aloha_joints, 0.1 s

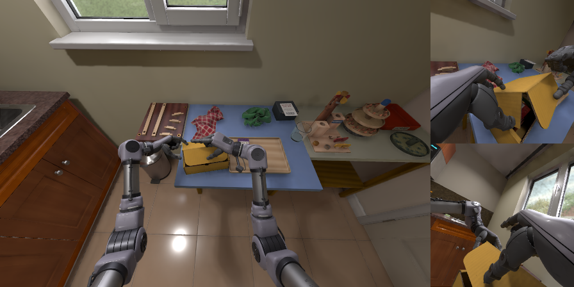R joints 25 -7 98 71 -71 -43, 584 14 201, 19 79 -58, 39 48 79, 69, tips 16 -11 124, 26 103 125, 5 44 74, -11 40 66, -27 38 60. L joints 36 6 78 61 -82 2, 630 113 132, -22 -74 -63, -93 36 -11, 41, tips 15 -8 124, 24 -85 126, 5 -43 75, -11 -40 66, -27 -37 60. Torso joints 462. Base. Head -6 54. Camera 233 -8 718, 58 -6 -81, -11 -99 0
[0.633, 0.104, 1.367, 1.072, -1.424, 0.026, 0.43, 0.015, -0.008, 0.124, 0.024, -0.085, 0.126, 0.005, -0.043, 0.075, -0.011, -0.040, 0.066, -0.027, -0.037, 0.060, 0.431, -0.120, 1.710, 1.240, -1.248, -0.753, 0.72, 0.016, -0.011, 0.124, 0.026, 0.103, 0.125, 0.005, 0.044, 0.074, -0.011, 0.040, 0.066, -0.027, 0.038, 0.060, 0.462, 0.000, 0.000, 0.000, -0.106, 0.943]

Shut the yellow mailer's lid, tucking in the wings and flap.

[0.633, 0.103, 1.367, 1.067, -1.432, 0.038, 0.41, 0.015, -0.008, 0.124, 0.024, -0.082, 0.126, 0.005, -0.043, 0.074, -0.011, -0.040, 0.066, -0.027, -0.037, 0.059, 0.462, -0.107, 1.615, 1.274, -1.223, -0.820, 0.72, 0.015, -0.011, 0.124, 0.026, 0.102, 0.126, 0.005, 0.044, 0.074, -0.011, 0.040, 0.066, -0.027, 0.037, 0.059, 0.462, 0.000, 0.000, 0.000, -0.107, 0.943]
